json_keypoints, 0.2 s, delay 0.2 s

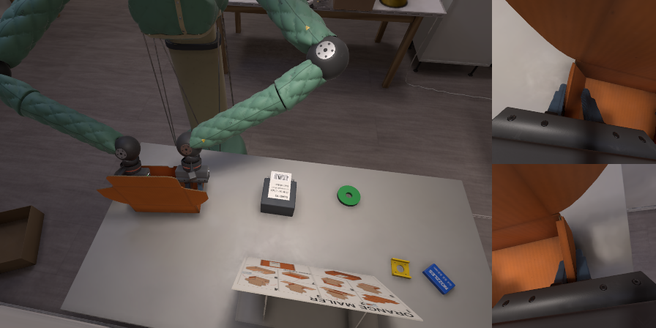R 741 -99 21, 45 0 -90, 1 -100 1, 9. L 744 126 50, 47 1 -88, 2 -100 0, 29. Base. Camera 1218 359 959, -57 -5 -82, -5 100 -3
{"right": {"points": [687.7, -98.6, 128.7, 741.1, -84.2, 21.2, 741.3, -113.5, 21.3]}, "left": {"points": [687.5, 125.1, 155.3, 744.9, 101.1, 49.8, 744.0, 150.6, 49.6]}, "base": [0.0, 0.0, 0.000]}

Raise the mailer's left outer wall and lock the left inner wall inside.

{"right": {"points": [685.3, -98.4, 122.7, 741.2, -84.9, 16.5, 741.4, -112.6, 16.7]}, "left": {"points": [687.5, 134.3, 142.0, 744.1, 122.0, 36.0, 743.7, 149.5, 36.2]}, "base": [0.0, -0.1, -0.001]}
